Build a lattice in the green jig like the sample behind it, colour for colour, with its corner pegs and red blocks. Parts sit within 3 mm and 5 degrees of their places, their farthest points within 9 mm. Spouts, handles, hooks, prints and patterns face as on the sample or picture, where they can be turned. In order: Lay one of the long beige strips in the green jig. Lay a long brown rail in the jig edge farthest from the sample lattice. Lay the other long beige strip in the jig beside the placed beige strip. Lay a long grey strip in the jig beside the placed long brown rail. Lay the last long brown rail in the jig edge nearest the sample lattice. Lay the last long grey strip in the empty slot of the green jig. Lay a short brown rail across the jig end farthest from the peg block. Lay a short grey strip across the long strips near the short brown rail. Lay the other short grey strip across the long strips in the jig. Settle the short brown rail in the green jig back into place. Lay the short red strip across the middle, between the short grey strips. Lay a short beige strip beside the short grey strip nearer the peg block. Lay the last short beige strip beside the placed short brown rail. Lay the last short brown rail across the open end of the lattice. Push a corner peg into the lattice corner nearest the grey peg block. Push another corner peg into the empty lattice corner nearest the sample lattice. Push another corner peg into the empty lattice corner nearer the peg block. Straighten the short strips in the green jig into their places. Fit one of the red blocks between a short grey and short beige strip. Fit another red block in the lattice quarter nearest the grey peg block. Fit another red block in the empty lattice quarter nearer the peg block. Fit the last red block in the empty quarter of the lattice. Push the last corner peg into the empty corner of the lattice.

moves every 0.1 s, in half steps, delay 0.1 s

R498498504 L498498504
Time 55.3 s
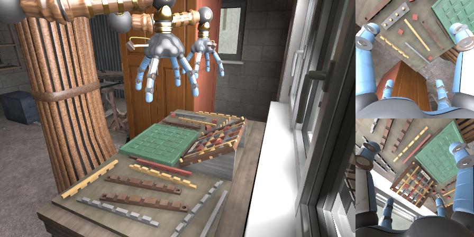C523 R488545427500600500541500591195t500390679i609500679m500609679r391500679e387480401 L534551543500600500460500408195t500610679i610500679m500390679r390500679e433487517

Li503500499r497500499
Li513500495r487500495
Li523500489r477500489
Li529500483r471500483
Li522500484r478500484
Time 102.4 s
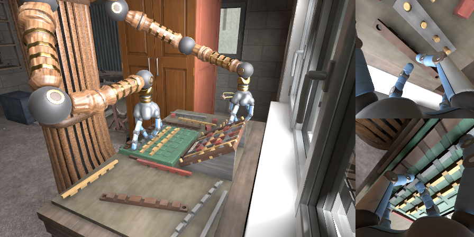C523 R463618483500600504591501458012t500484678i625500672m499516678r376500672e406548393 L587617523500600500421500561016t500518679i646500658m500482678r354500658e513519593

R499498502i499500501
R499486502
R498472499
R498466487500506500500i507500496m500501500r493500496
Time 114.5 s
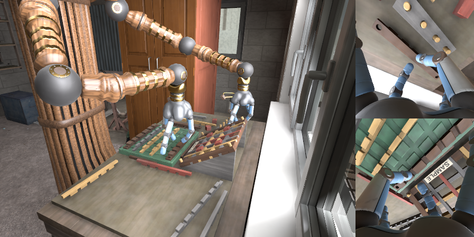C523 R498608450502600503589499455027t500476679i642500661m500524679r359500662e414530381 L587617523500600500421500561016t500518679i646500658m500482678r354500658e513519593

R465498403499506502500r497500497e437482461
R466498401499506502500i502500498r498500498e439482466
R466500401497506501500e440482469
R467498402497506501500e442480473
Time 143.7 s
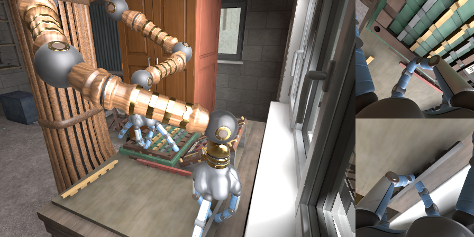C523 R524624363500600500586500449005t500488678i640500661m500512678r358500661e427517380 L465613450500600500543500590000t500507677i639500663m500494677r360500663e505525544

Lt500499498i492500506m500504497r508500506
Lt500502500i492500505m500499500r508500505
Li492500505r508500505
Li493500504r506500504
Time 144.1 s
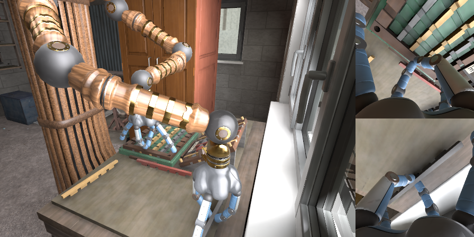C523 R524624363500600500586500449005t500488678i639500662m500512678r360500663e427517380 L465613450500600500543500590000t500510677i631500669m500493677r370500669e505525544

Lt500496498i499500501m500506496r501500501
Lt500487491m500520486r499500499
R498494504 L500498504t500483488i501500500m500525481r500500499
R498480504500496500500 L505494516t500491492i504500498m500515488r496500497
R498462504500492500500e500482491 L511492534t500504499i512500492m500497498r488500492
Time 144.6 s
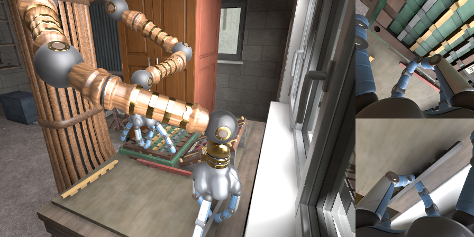C523 R524623363500600500586500449005t500488678i639500662m500512678r360500663e427517380 L465613450500600500543500590000t500508676i629500670m500494676r372500671e505525544

R495438509500484500500e490470481 L523492558500498500500t500513503i515500489m500484504r484500489
R490420518500474500500e485462473 L533494577t500513504i512500490m500483505r486500490
R483418534500466500500e479464472 L537496589t500508503i507500494m500488504
R477428549502464501500e477470476 L540500597m500496501
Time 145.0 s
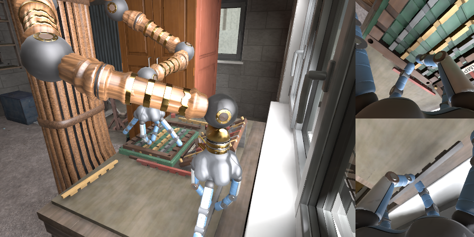C523 R523611365500600500592500461005t500488678i639500662m500512678r360500663e423511374 L470612461500600500542500591017t500519678i643500660m500483678r357500660e509525557

R469450565502466501500e477480480 L541500600502498501500t500499500i504500496m499500500
R462470582502466501500 L541500600i502500498m500501500
R456486592501464503500 L542500598t500498500m500502500e511480600
R454496596501464503500 L542498598502498501500i503500497e508474598
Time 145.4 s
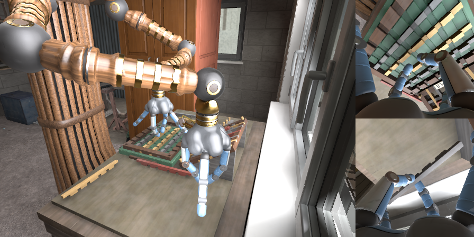C523 R517600378501600500599499486005t500488678i639500662m500512678r360500663e415506368 L479612482500600499541501591022t500521679i644500659m500479679r355500659e512523580

R453500597502464501500 L543498599i503500497e503472598
R454500600502464501500 L542500598t500499500m500501500e497472597
R454500600502466501500 L541500600501498498500e492470596
R455498598502466501500 L541498600m500501500
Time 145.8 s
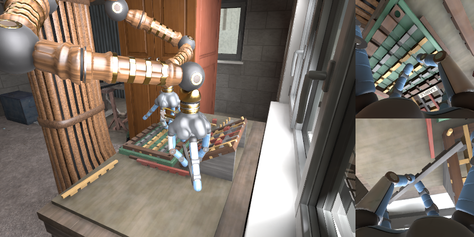C523 R506600402501600499599499517005t500488678i639500662m500512678r360500663e409507366 L489612507500600499541501591019t500519679i644500660m500481679r355500659e512515608

R453498597501466503500 L543498599502498501500t500499500m500501500
R453500597501464503500e515502506 L542498598
R455500598502464501500e518502508 L542500598
R453498597502466501500e522502510 L542500598500498500500
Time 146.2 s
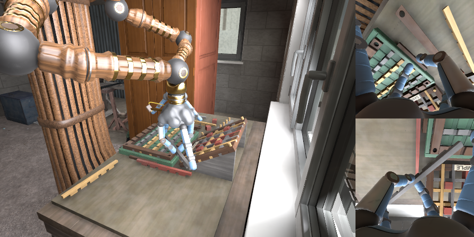C523 R497600420500600499592500540005t500488678i639500662m500512678r360500663e410507367 L497612526500600500540500592017t500518679i644500660m500482679r355500659e508510625

R453498597502466501500e527504513 L542500598
R453500597502466501500 L542498598501498498500
R454500596500464500500 L542500598
R454500596499464502500 L539500595502498501500
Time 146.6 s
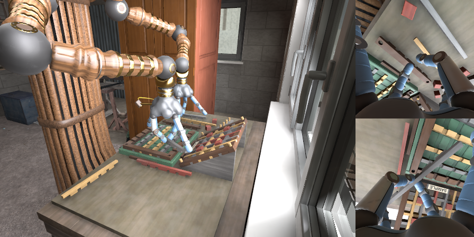C523 R487600442500600500578500563005t500488678i639500662m500512678r360500663e414508369 L507612547500600499539501592017t500518679i644500660m500482679r355500659e501500643

R455506594501466503500 L535504586
R456518588502466501500e547514531 L530512574e475474537
R464536569502466501500 L520518547e485492519
R475548550502468501500 L509518521501498498500e495504504
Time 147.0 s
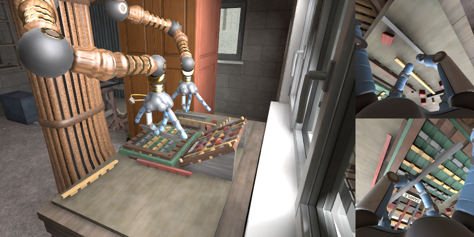C523 R477602462500600499558500581005t500488678i639500662m500512678r360500663e424511375 L515614566499600500538500593017t500518679i644500660m500482679r355500659e493493655

R485548526502478501500 L502512505
R492538507500488500500
R496520500 L496498498
hold
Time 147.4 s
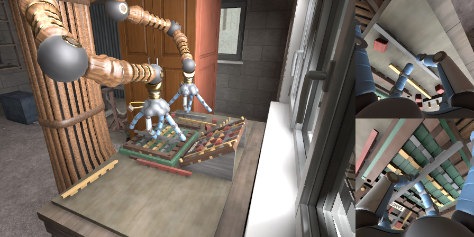C523 R474612469500600499543501590005t500488678i639500662m500512678r360500663e429515380 L516617570500600500537500593017t500518679i644500660m500482679r355500659e492494656

hold
hold
hold
hold
R497500496 L497498496
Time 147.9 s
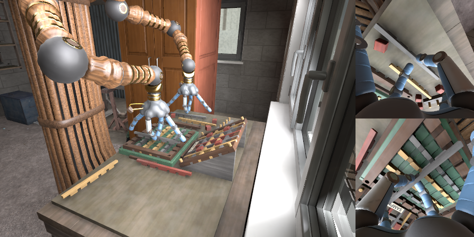C523 R473612470500600499543501590005t500488678i639500662m500512678r360500663e429515380 L516617570500600500537500593017t500518679i644500660m500482679r355500659e492494656

R498500495
L497498496
hold
hold
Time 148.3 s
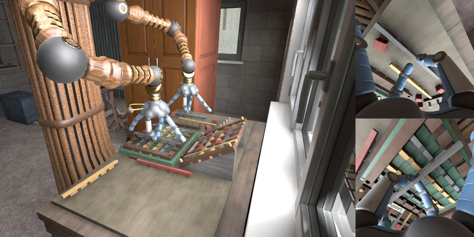C523 R474613469500600500543501590005t500488678i639500662m500512678r360500663e428515380 L516617569500600500537500593017t500518679i644500660m500482679r355500659e492494656

hold
R496502498502500496500 L498506499
R496504498505502496500 L500514500
R496510498 L498518499
R496514498 L498520499
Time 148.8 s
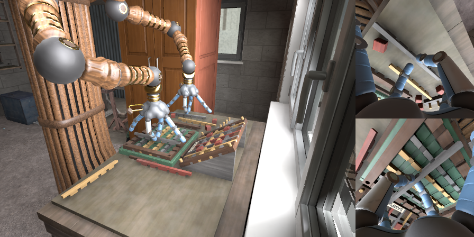C523 R474613469501600501544499590005t500488678i639500662m500512678r360500663e426516379 L516618569500600500537500593017t500518679i644500660m500482679r355500659e492495656

R498516499 L497520501
R498516499 L497516501
R498512499 L497508501
R496508498 L498502499
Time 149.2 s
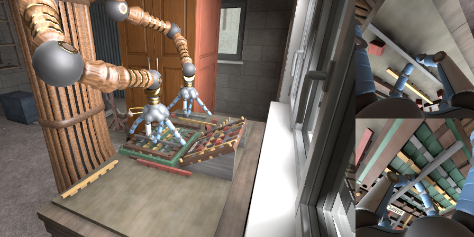C523 R474617469501600502544498590005t500488677i639500662m500512678r360500663e426517379 L516623569500600500537500593017t500518679i644500660m500482679r355500659e492498655

R496506500
hold
R496504500
R496506498
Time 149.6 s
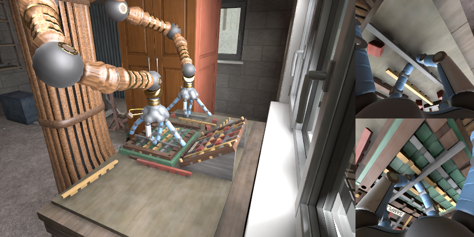C523 R473618469502600501544498590005t500488677i639500662m500512678r360500663e426518379 L516623569500600500537500593017t500518679i644500660m500482679r355500659e492499655

hold
R497508501
hold
hold
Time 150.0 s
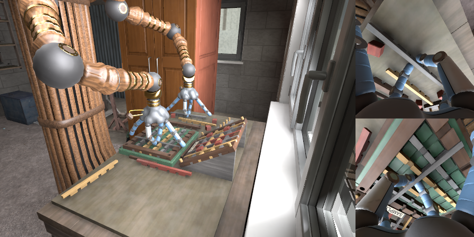C523 R473619469501600501544498590005t500488677i639500662m500512678r360500663e425518380 L516623569500600500537500593017t500518679i644500660m500482679r355500659e492499655

hold
Lt500497500i502500498m500503500
Lt500495500m500505500
Lt500495500m500505500
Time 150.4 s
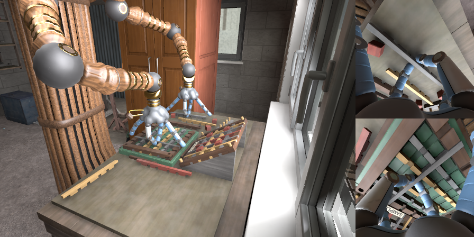C523 R473619469502600501544498590005t500488677i639500662m500512678r360500663e425518380 L516623569500600500537500593014t500516679i643500660m500483679r355500659e492499655

Lt500495500m500506500
Lt500495497m500508495r499500499
Lt500486490i499500500m500522485r502500502
Lt500477484i496500504m500534474r506500505
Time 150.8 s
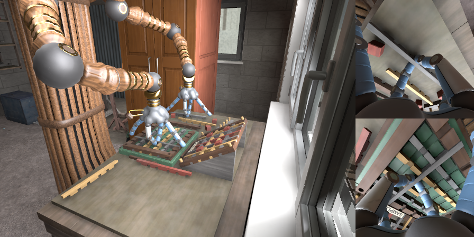C523 R473619469502600501544498590005t500488677i639500662m500512678r360500663e426518380 L516623569500600500537500593007t500513679i643500661m500486679r356500659e492498655

Lt500476483i493500505m500535473r509500507
Li493500505r509500507
Li492500506m500534474r506500504
Li492500505r503500502
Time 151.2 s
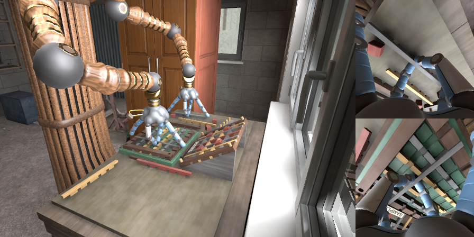C523 R473619469502600501544498590005t500488677i639500662m500512678r360500663e426518380 L516623569500600500537500593005t500512678i634500667m500487678r368500669e492499655

hold
hold
Li507500495r493500495
Li511500492
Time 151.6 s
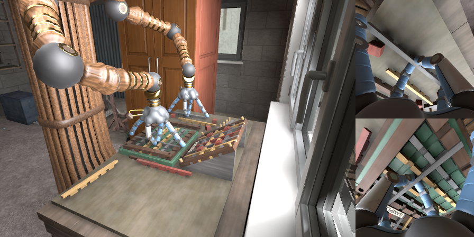C523 R473619469502600501544498590005t500488677i639500662m500512678r360500663e426518380 L516623569500600500537500593005t500512678i631500669m500487678r371500671e492499655

Lr494500496
Li506500495r495500496
Li501500499r495500496
Li499500500
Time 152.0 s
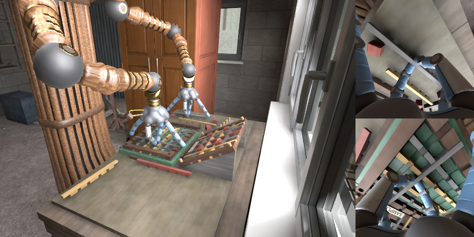C523 R473619469502600501544498590005t500488677i639500662m500512678r360500663e426518380 L516623569500600500537500593005t500512678i642500661m500487678r363500665e492499655

Li498500501
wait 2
Rt500512493m500481489r497500498
Rt500501500m500499500r499500500
Rt500499500m500501500
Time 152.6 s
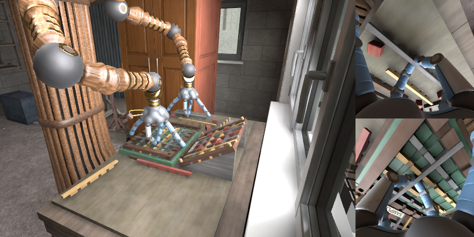C523 R473619469502600501544498590005t500487678i639500662m500512678r360500663e426518380 L516623569500600500537500593005t500512678i639500662m500487678r361500664e492499655

Rt500499499m500502499
Rt500498499m500502499
hold
hold
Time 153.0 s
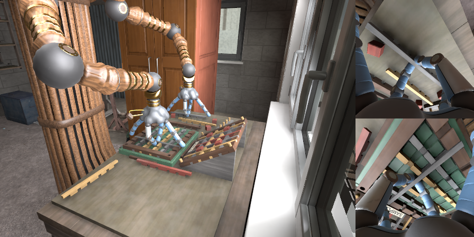C523 R473619469501600501544498590010t500485677i639500662m500515678r362500665e426519380 L516623569500600500537500593005t500512678i639500662m500487678r361500664e492499655

Rm500501501r498500498
R498492499 L498488499
R498476499t500499501m500502501 L498472499
R499462493m500501500r496500497 L496458495500502500500
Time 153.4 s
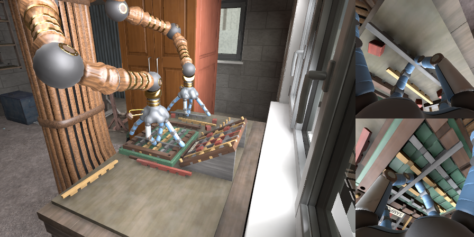C523 R473618469501600501544498590012t500484677i639500662m500516679r365500666e426518380 L516622569500600500537500593005t500512678i639500662m500487678r361500664e492498655

R501454482i502500499m500501500r494500495 L492446489
R505460462499498502500i503500498m500501500r494500495 L484446466
R512470433t500499500r495500495e481454469 L473456437
R517482411500498500500i502500499m500501500e468448462 L463474413500502500500
